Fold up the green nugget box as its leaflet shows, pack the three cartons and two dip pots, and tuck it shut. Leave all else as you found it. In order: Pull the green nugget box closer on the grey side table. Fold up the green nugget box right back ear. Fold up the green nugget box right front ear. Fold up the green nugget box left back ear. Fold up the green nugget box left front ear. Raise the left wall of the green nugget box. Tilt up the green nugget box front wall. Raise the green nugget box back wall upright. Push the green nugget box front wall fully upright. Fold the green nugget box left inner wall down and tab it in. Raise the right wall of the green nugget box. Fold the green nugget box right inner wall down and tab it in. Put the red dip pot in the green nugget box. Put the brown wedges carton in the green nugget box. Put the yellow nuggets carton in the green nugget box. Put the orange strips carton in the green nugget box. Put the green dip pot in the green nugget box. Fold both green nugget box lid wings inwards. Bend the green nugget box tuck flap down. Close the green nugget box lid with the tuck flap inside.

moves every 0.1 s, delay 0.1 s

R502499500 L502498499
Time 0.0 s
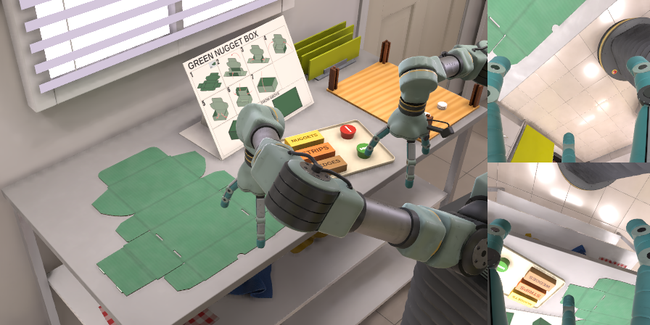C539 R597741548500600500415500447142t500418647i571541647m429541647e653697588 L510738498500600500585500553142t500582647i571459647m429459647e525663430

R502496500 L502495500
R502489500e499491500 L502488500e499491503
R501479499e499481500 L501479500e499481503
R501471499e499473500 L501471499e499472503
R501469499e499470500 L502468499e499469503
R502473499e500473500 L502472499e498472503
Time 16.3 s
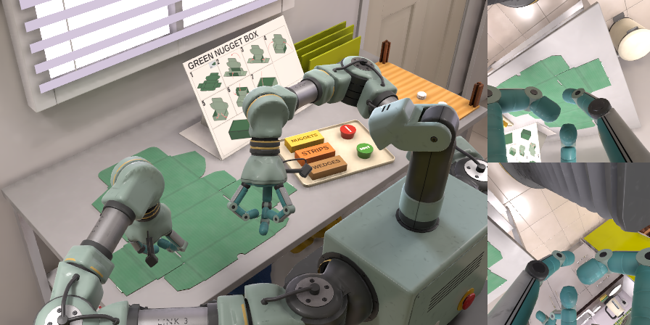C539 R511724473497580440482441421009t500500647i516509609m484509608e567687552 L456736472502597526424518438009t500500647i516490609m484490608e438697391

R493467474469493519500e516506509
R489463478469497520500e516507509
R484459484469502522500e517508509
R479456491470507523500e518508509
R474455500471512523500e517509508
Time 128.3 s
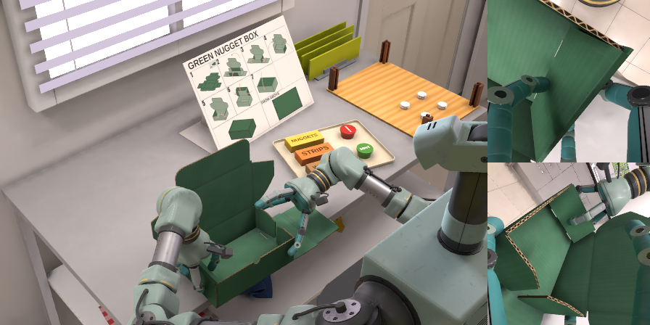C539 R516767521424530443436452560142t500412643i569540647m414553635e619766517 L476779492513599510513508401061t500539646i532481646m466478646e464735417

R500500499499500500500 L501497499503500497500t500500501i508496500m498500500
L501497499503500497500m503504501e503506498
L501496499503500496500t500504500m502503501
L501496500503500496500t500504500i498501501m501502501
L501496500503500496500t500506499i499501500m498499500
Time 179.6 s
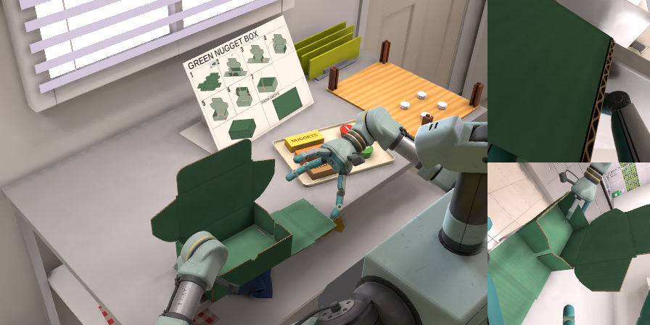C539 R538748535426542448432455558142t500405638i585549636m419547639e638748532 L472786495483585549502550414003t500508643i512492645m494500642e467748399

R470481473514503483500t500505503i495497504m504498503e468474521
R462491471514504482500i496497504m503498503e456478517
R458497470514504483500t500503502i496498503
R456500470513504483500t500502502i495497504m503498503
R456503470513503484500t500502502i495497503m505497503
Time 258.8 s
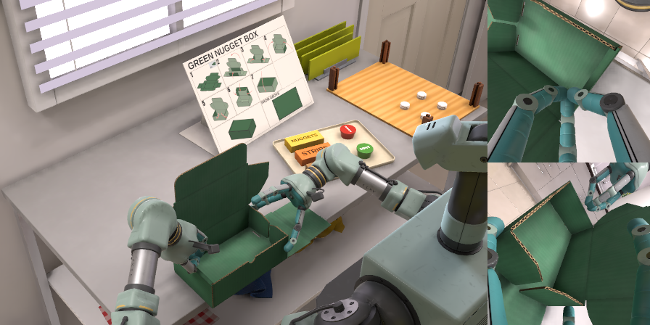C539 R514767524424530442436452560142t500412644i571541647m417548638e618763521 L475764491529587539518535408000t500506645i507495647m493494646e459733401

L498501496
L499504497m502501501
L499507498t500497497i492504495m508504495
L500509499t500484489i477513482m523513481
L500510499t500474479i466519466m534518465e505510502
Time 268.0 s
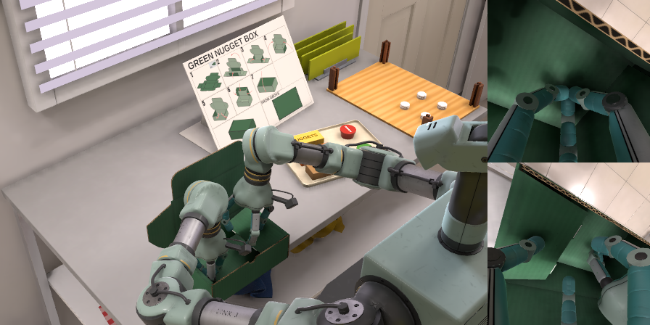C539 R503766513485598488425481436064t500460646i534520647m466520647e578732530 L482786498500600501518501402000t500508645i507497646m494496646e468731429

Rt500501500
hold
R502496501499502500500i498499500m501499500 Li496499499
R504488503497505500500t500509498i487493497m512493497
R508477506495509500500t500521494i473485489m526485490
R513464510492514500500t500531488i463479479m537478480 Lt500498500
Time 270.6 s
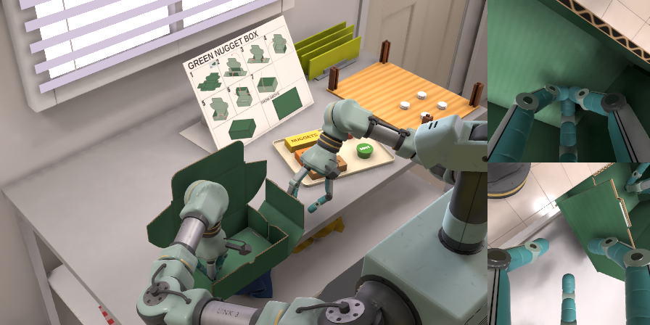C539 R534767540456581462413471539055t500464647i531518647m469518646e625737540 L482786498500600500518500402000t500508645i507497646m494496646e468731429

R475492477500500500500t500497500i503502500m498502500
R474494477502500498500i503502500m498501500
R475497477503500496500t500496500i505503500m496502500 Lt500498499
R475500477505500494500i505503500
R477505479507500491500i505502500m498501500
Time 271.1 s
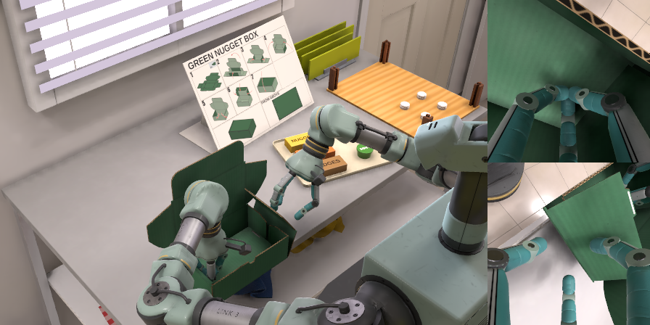C539 R525766532457583463412472539063t500461647i534520647m466519647e615737540 L482786498499600500518500402000t500508645i507497646m494496646e468731429

R480510482510500489500i504502500
R484514485511500488500t500503500i497498500m503498500
R488515489512500487500t500510498i487493498m511494498
R492516492512500486500t500517495i478487493m521488493
R495516495514500484500t500499500i500499500m499501500e468489496
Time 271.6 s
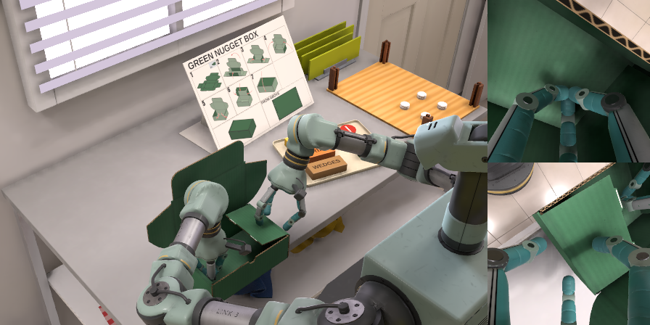C539 R518770527470592474409480536053t500466646i530518646m471517646e603733540 L482786498500600500518501402000t500507645i507497646m494496646e468731429

R497517497515500483500i506503502e467490494 Li495500499
R499521497515500483500t500489503i511506504m488509504
R499524498514500484500t500500501i503502503m498502502
R499526499514500484500i499499501m502499500
R499523499512500486500t500505500i499500500m505497500
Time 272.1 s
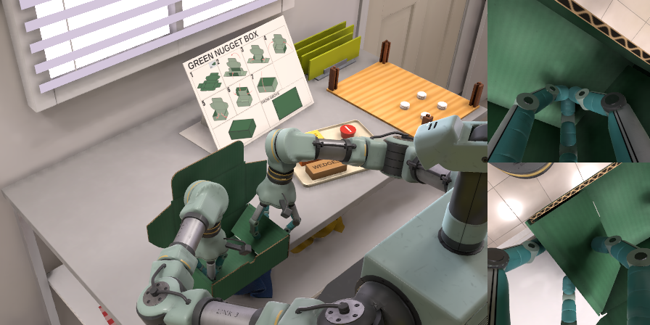C539 R518778526491599492406494533060t500464647i535520647m468519647e591730537 L482786498500600501518501402000t500508645i507497646m494495646e468731429

R500517499510500489500t500505500m505497500
R500509500507500493500t500505500m504497500
R501504501504500496500t500505500m505497500
Rt500505500m505497500
R501500502t500505500m505497500
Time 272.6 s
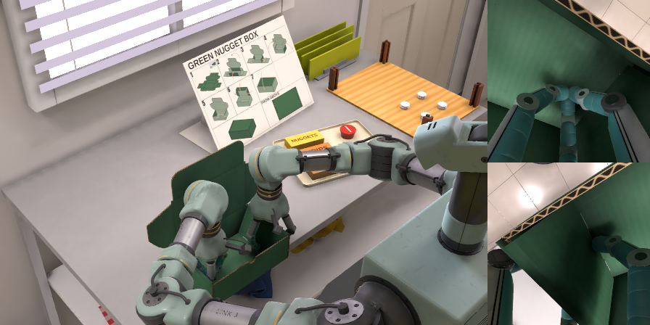C539 R518784526503600503406502533050t500471647i535520647m475515647e585729535 L482786498500600501518501402000t500508645i507497646m494496646e468731429

Rt500505500m505497500
R501499502t500505500m505497500
Rt500505500m505497500
R501499502t500505500m505497500
R501499502t500505500m505497500
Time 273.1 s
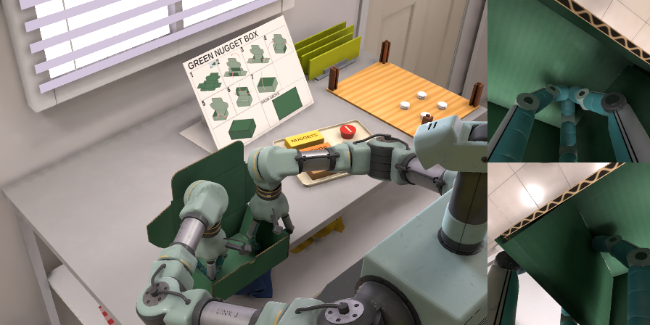C539 R518784527504600503406502533039t500480647i536520647m482510647e585729535 L482786498500600501518501402000t500508645i507497646m494496646e468731429

R501499502t500505500m505497500
R501499502t500505500m506497500
Rt500506499i498500499m506497499
R501499502t500506499m506497499
Rt500506499i498500499m506496499
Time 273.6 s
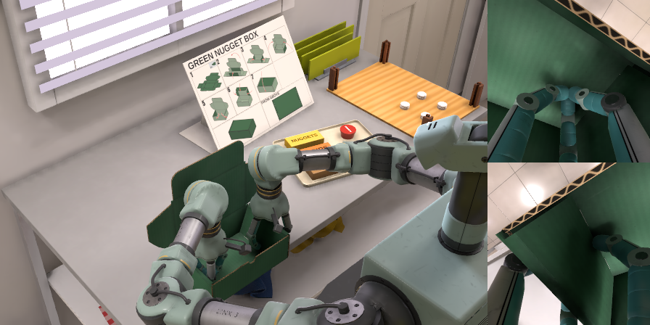C539 R518784528504600503406502533031t500486647i537520647m488507647e586729535 L482786498500600501518501402000t500508645i507497646m494496646e468731429

Rt500505500i499501500m506497499
R500499500t500505500m506497499
Rt500505500i499501500m506497499 Li496499499
Rm503499499
Rt500513492i482491495m516491488
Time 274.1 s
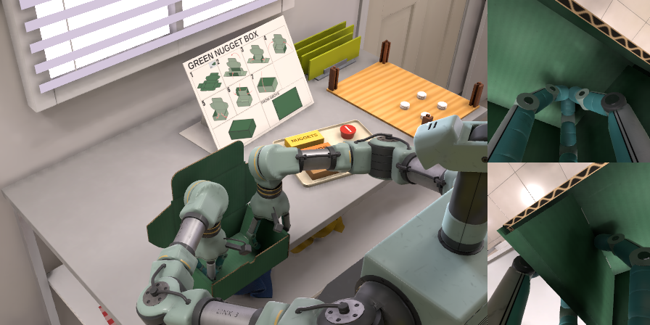C539 R518784528504600503406502533025t500491648i539521647m493504648e586729535 L482786498500600501518501402000t500508645i507497646m494496646e468731429

Rt500524483i466481486m529484474
Rt500531475i457476476m537479461
R499498499t500528477i463479479m535480463
hold
Rt500528479i479488487m535476462
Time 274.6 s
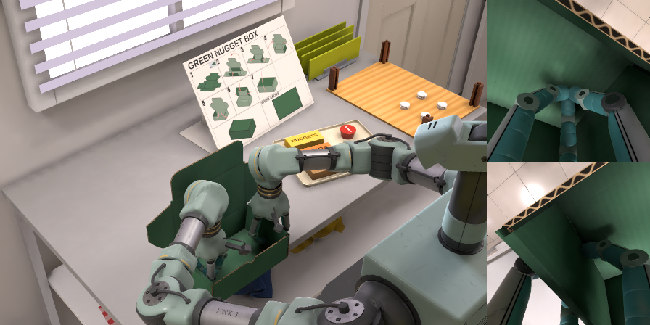C539 R519784529504600503406503533003t500497644i516509640m496505645e586729535 L482786498500600500518500402000t500508645i507497646m494496646e468731429

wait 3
Ri479488486m536476462 Lt500499499
hold
hold
R499498499500500500500 Lt500498499
R499499498
R499500498501500499500
R499501498501499499500m535477462
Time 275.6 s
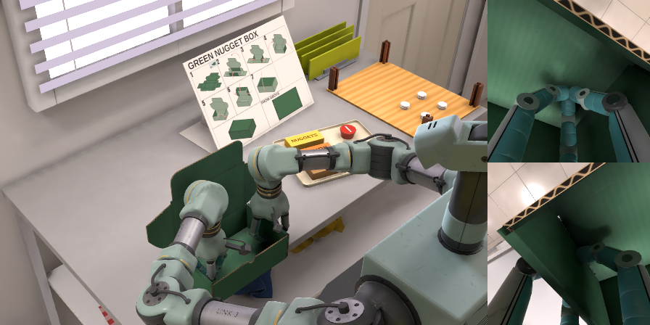C539 R518784529505600504406503534003t500497644i516509641m496505646e585729535 L482786498499600500518501402000t500508645i507497646m494496646e468731429

R499502498501499499500t500517487i484491492m526482476
R499503498t500496498i496498501m502496494
Rt500480502i505503506m484506501
R500502498499499501500t500480502i506505506m483509501
R501499499i507505505m484510503
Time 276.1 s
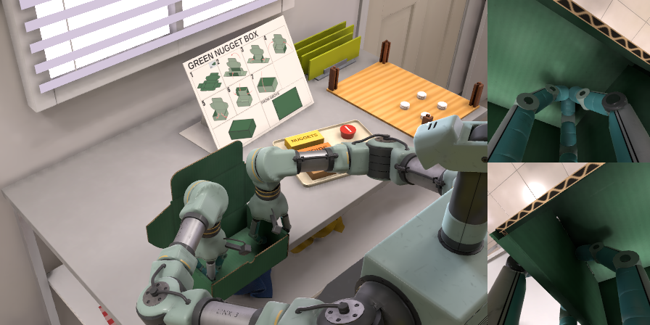C539 R518785528505600505406503533027t500478646i520512646m483509646e585729535 L481786498500600501518501402000t500508645i507497646m494496646e468731429

R501497500498500502500i503502502m492505501
R502497500498500502500i501500500
R501497500497500503500
hold
R501497500498500503500
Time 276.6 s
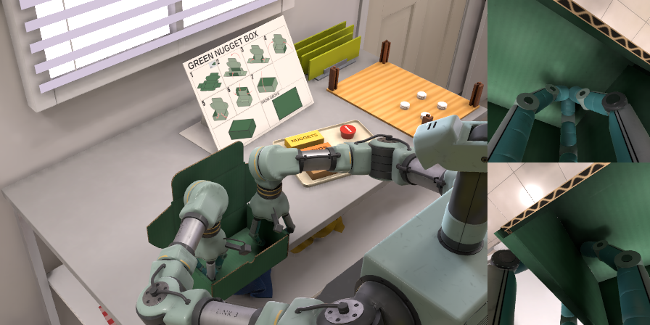C539 R518784528502600502405501532035t500475646i522512647m478512647e587730535 L482786498500600501518501402000t500508645i507497646m494496646e468731429

hold
R501498499498500502500 Lm503500499
R501498499499500501500
hold
Lt500497500
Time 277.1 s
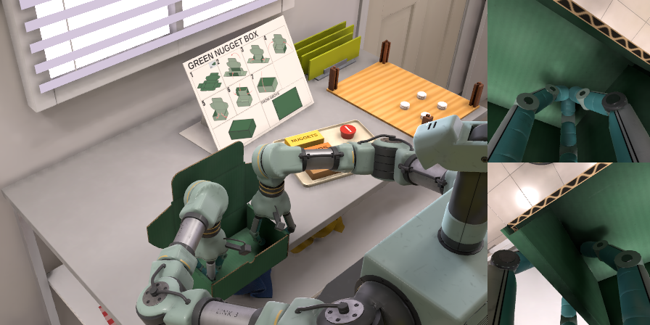C539 R518784528500600500405500532035t500475646i522512647m478513647e588730536 L482786498500600501518501402000t500508645i507497646m494496646e468731429

R500499500
Lt500497499
R500499500 Lt500493496i490504494m510505494
Lt500481488i476512481m524514481
Lt500472479i465519465m535520465
R501497499 L501503497t500471478i464519464m535520464
R501491499 L501495497
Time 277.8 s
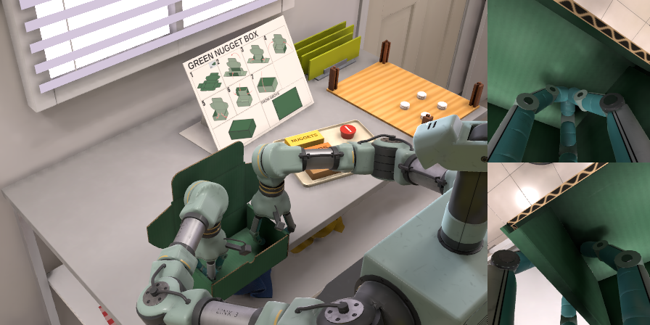C539 R518784528500600500405500532035t500475646i522512647m478513647e588730536 L482786498500600500518500402000t500505644i506497645m496496645e468731429

R501482499 L501483497
R501467499 L500464498t500473479i465520465m533521465
R501455499t500504500i496498500m504498500e496472509 L499446498501500499500i464521464m534522464e489466503
R502450499499500502500t500505500i495497500e498470509 L498442497504500497500m534522464e486468496
R502454499498500504500i495497500m504498500e501476508 L496447494508500495500m534522465e486479486
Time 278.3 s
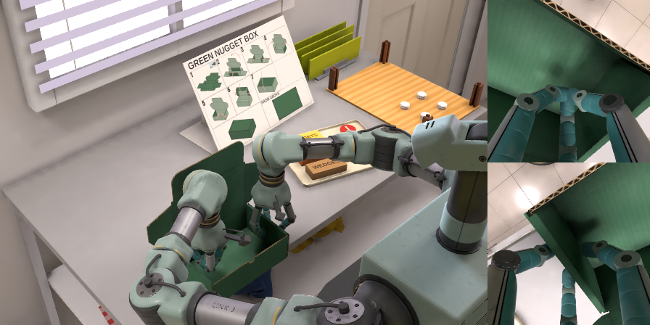C539 R518772529499600500405499532029t500478646i520511647m480511647e588722539 L481774498501600501518501402000t500505644i506497645m496496645e464722429

R501467499496500507500t500505500i495497500m504497500 L494460491513501491500
R500480499495499510500t500505500i495497500m504497500 L490472488517501489500t500475481i467519467m531520468
R500490500494499513500t500505500i495497500m504497500 L487484486520501487500t500481486i472515476m526516476
R500495499493499515500t500505500i495497499m505498500 L485491485521501486500t500487491i479511484m519512484
R500497500493499515500t500505500i494497499m505498500 L485497484521501486500t500493495i486506491m512508491
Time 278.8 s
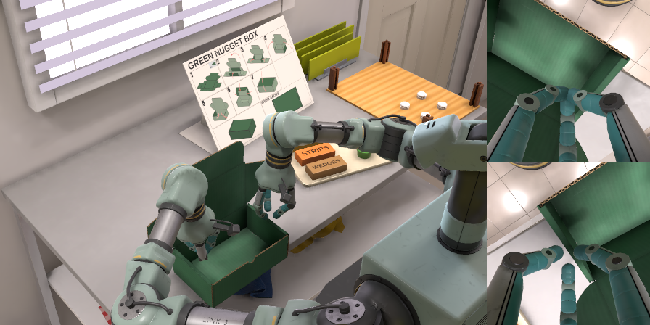C539 R518764528486599494406489532015t500485646i513507647m486508647e594722541 L478763494515596522518519404000t500505644i506497645m496496645e459725414

R500497499493499515500t500505500i495497500m505498500 L485500484519501488500t500499499i494502497m504503497
R500498500493499515500t500505500i496498500m505497500 L488501487515500491500t500501500i498499499m500501499
R501498499493499516500t500505500i496498500m505497500 L492501491510500494500i498500499
R501498500493499515500t500505500i495497500m505497500 Li498500499
R501498500493499515500t500505500m505497500
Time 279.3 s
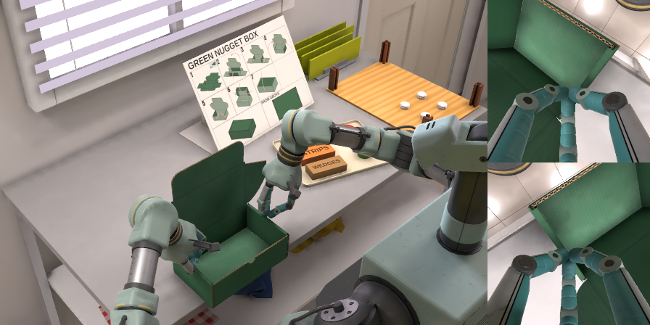C539 R517763528465592483410472533000t500492647i507504648m493505648e603731541 L473763490527588540521535409000t500508645i507496646m493495646e459733400

R501498500494499512500t500509496i489493493m511493493e513522493
R501499500496499508500t500506497i493496496m507496496
R500499499498499505500 Li497500499
Rm507496497
Lm503501499
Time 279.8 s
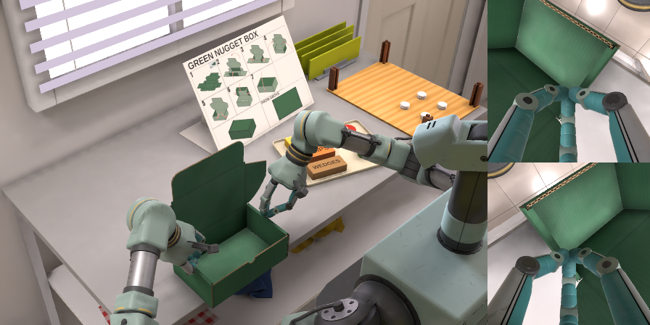C539 R516763528457588479412465533000t500493647i506504648m493504648e608737539 L473763490527587540521535409000t500508645i507496646m493495646e459733399

Ri493496496 Lt500498499
Li496501499
Lm503502499
Lt500498500
Rm506496496
R501499499
R501502499 L501501500
R501505499t500504497i494497496 L501505500t500498499
R501509499 L501510500t500497499i496501498
R501512499 L501512499
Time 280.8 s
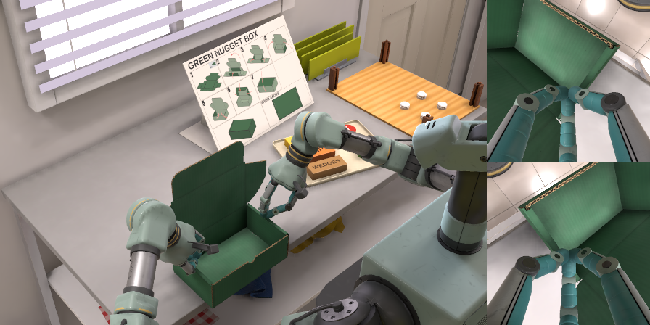C539 R516764528456587479413464533000t500493647i506504647m494504648e608738538 L473764490527587540521535409000t500508646i507496647m494495646e459734399

R502513500t500505498i494497497 L500513499m504502498
R502513500 L500512499
R502514501t500515492i480488486m520488486 L499513499t500488493i482509487m517510488
R501514502t500525483i467480470m532480470 L499512500t500479485i469517472m530518473e505510503
R500511503t500530476i461476458m537475459 L498509503t500475480i464522462m535523463
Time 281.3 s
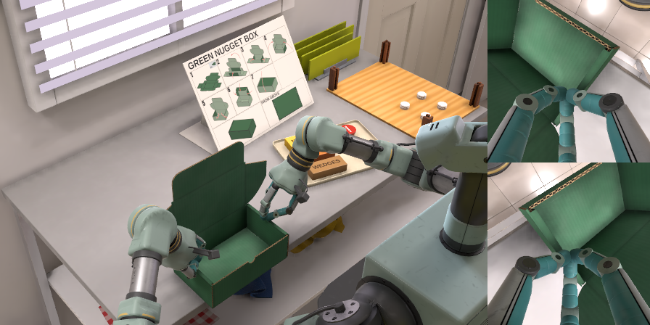C539 R517766528455587479413463533000t500497645i506505647m496507647e609739538 L474767490528587541521536409000t500502643i506494646m495493646e460736399

R499507506t500528477m536475460 L498505507
R499506514t500528478i461476459m536474461 L498503515t500477482
R499505524t500527479 L498501523t500477483
R500504532 L499501531i464522463
R501503536 L500498535t500478484i466521466m532522467
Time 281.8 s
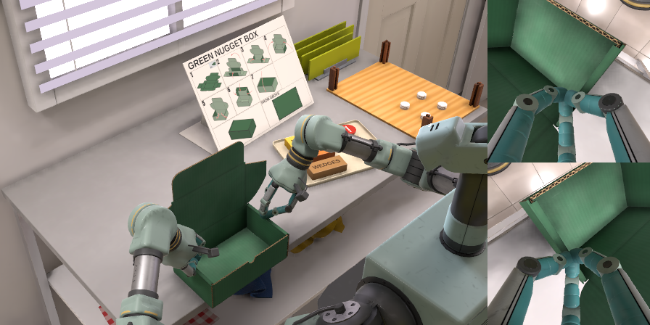C539 R516767533456587478413464533000t500498644i507504648m498507646e608739538 L473769496528587540522535409000t500502643i506495646m496494645e462737405

R502502537i460477458 L502497536t500482488i471518474m527519475
R503502538t500528478 L502497536t500479486i468520470m530521471
R502502538 L502498536t500476482i465522465m533523466
R502502538 L501498536t500475481i464522463m534523464
R501502538 L500499537
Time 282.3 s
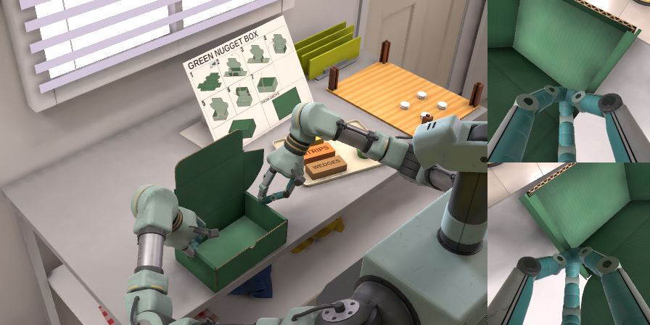C539 R516767546456587478413464533000t500498644i507504648m498507646e606735539 L473768509528587540521535409000t500503643i506495646m496494645e465735419

R501502538 L500499537
R501502539 L500499537t500477482i466520466m532522467
R501502538 L501498536t500483487i472517475m526518476
R502501534 L501497532t500489492i478513483m520514484
R502498529 L501495527t500495496i486508490m512509491
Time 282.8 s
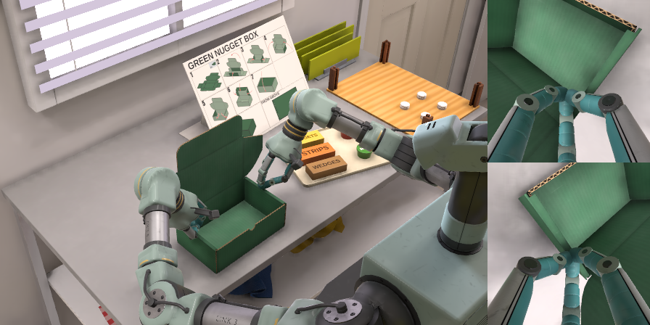C539 R516767561456587478413464533000t500498644i507504648m498507646e601731540 L473768524528587540521535409000t500503643i506495646m496494645e471731434

R503490519 L502487517t500501500i494503497m504504497
R505481508 L504478506t500503501i498500499m501501499
R512471491t500526480i462478462m533476465 L511470491m501501499
R521466478501500499500t500525481i463479464m532477467e521496507 L517466477501501501500t500502500
R531470470503497496500t500511491i476486479m520485481e529495508 L517469466501505503500t500507501i503497500m496498500
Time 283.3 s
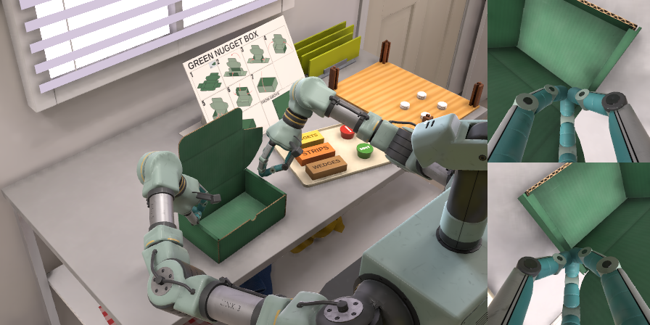C539 R518762566456587478413465533000t500497645i507504647m497507646e604727542 L475762529527587540521535409000t500507644i507495647m494494646e471727436

R537477468505494492500t500483501i505503496m491501498e528492508 L511474461502510505500t500517502i513491501m486492501
R540486471508491488500t500469502i527516499m469514501 L499481461503515508500t500522502i519487501m480488501
R540492474511489484500t500466503i529519501m467516502 L489485463503519510500t500517501i517490501e487499476
R539496476512487482500t500475501 L483486464504521512500m490495500
R539497477513486481500m488506500 L480487464504523512500i504499500
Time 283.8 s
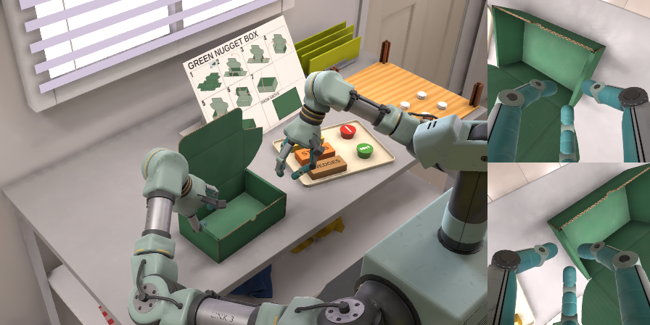C539 R532755555470594484406473522053t500465647i529517647m471518647e614722546 L476754515525588539503540408043t500530646i524484648m476484647e464726424

R540497477512486481500 L479487464504523513500i501500499
R540497478512487482500 L479487464504523513500i500501499m500501500
R535497481510488484500 L480487464505523513500t500499500
R528498485508491488500 L480486465505523512500
R517498490505494492500 L480487465505523512500
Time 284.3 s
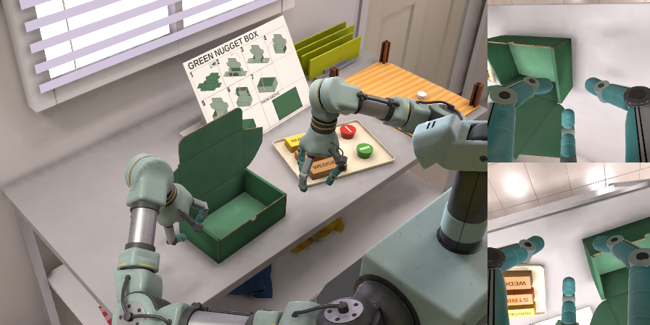C539 R547755547494600497400494502068t500458646i536521647m464521647e619713548 L468749501522590538469543415046t500531646i526484647m474484647e459724413

L480487465504522512500i500501500m500501500e493498476
L479488464504522513500
L480487464504522513500
L480487464504522513500
L480487465504523513500
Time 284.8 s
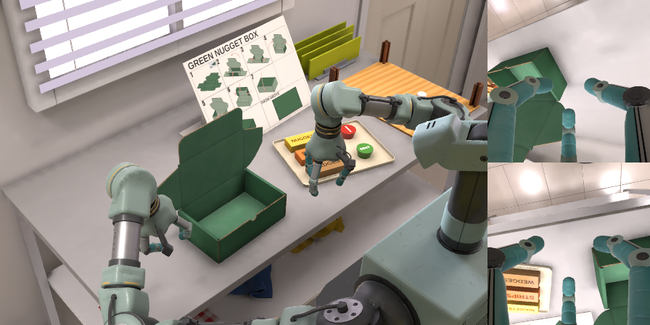C539 R550755546500600500400500498068t500458646i536521647m464521647e619712548 L459745487518591537438540432045t500530646i527485647m474485647e455723402

R501499499 L480487464504523513500
L480488464505523513500
R501499499 L480487464505522513500e498501475
L480487465505522512500e499502476
L480487465504522512500e499500478
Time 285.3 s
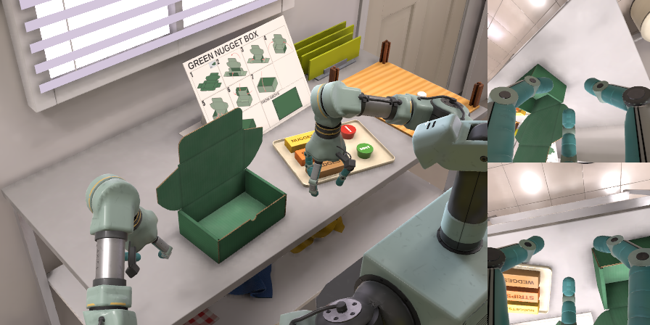C539 R550755546500600500400500498068t500458646i536521647m464521647e619712548 L451740474513591539415530457045t500530646i527485647m474485647e454722391

L480488465504522512500e500500478
L482488468504520512500
L485490473503517510500
L490493481502512507500
L495495489501507504500
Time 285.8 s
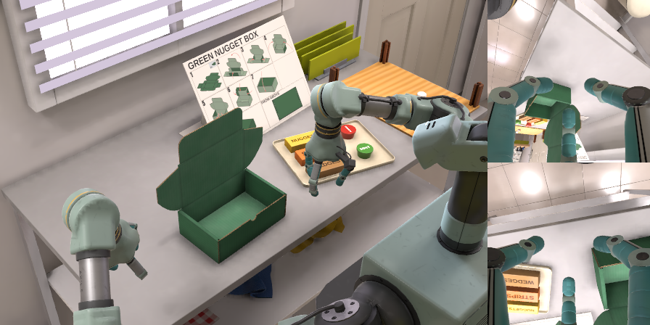C539 R550755546500600500400500498068t500458646i536521647m464521647e619712548 L443736462510591541403518484045t500530646i527485647m474485647e454722382

hold
hold
hold
hold
B502497501
B507488502
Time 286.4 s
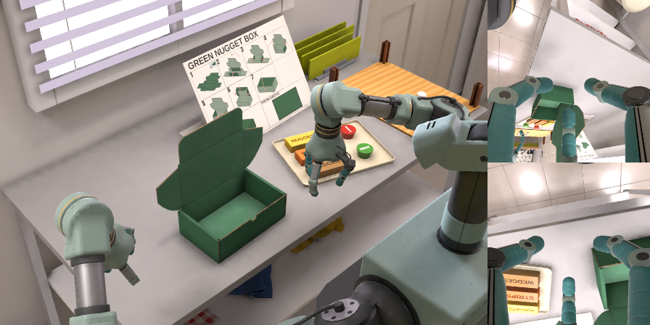C539 R550755546500600500400500498068t500458646i536521647m464521647e619712549 L442735460510591541402516488045t500530646i527485647m474485647e454722381

B515475505
R503501504500500500500 B522463507
B528453509
B531447509
B533446510
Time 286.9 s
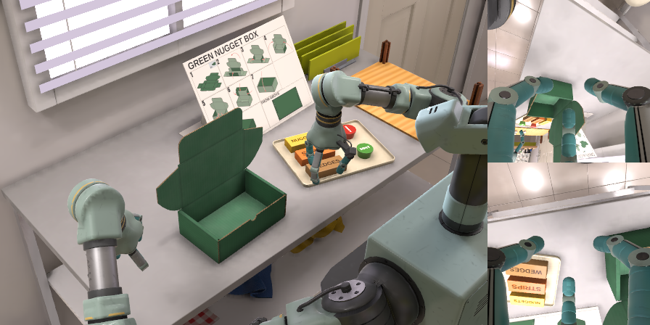C539 R553755563500600500400500496068t500458646i536521647m464521647e623712571 L447735475509591541402516486045t500530646i527485647m474485647e462722400

B531449510
B527455509
B521464507
L500499495 B514476504
B507489502
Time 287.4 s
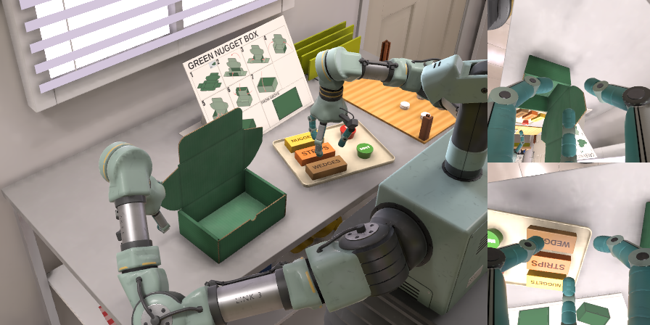C539 R557755588500600500400500493068t500458646i536521647m464521647e626711595 L453735497507591541403515483045t500530646i527485647m474485647e469722418

hold
hold
hold
hold
hold
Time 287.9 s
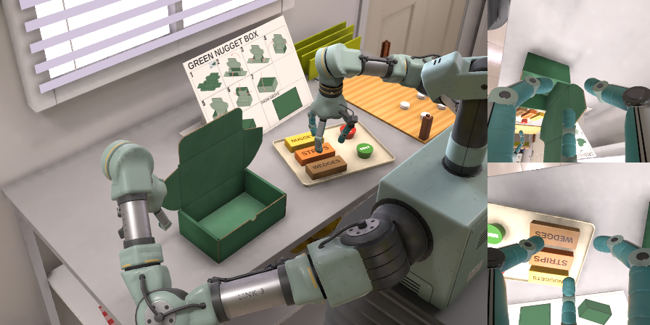C539 R557755588500600500400500493068t500458646i536521647m464521647e626712595 L453735497507591542403516483045t500530646i527485647m474485647e470722419

hold
hold
hold
hold
R505502507500501500500t500502500i497498499m503498499
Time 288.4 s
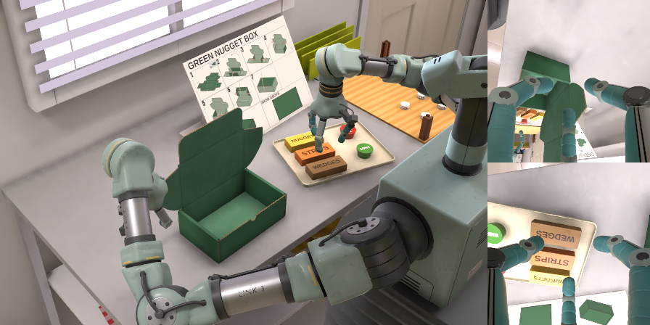C539 R557755589500600500400500493068t500458646i536521647m464521647e626712596 L453735498507591541403516483045t500530646i527485647m474485647e470722419

R511506519500503500500t500506499i492495498m508495498
R519512536500506500500t500502500i497498499m503498499
R526516550500509500500t500506499i493496499m507496499
R532520560500512500500t500498501i503502501m497502501e525518497
R534521564500514500500
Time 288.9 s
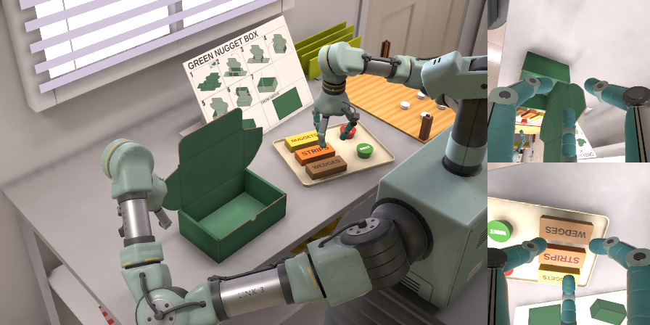C539 R562759600500600500400500499055t500463646i530517646m470517645e632715595 L453735498507591541403516483045t500530646i527485647m474485647e470722419

R535522566501515500500
R535522566501515500500t500499500
R535522566501514500500
R533521563501513500500
R528517553501510500500
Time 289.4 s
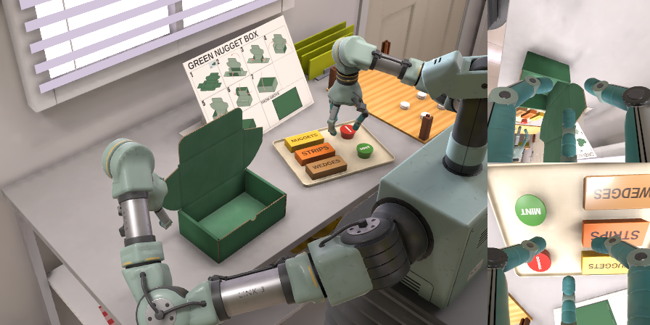C539 R575768626500600499402500519063t500460647i534520647m466520646e638720594 L453735498507591541403516483045t500530646i527485647m474485647e470722419

R522513540501507500500
R513508524501504500500
R507503511
hold
hold
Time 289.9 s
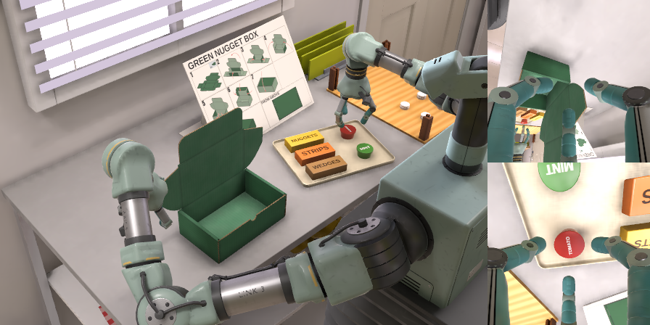C539 R582773639500600500404500527063t500460647i534520647m466520646e637721594 L453735498507591541403516483045t500530646i527485647m474485647e470722419

hold
R500504499
R499511498
R499521497
R499527497t500504500i497498500m503498500
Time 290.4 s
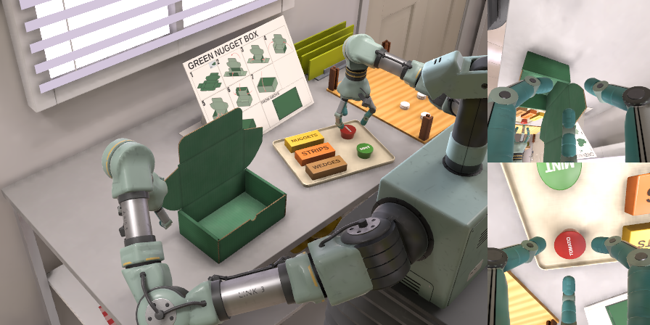C539 R582777639500600500404500527063t500460647i534520647m466520646e636722593 L453735498507591541403516483045t500530646i527485647m474485647e470722419

R500525497t500512500i490494500m510494500
R500518498t500512500i490494500m510494500
Rt500512500i490494500m510494500
R500503499t500505500i496497500m505497500
Rt500504498i494497498m506497498
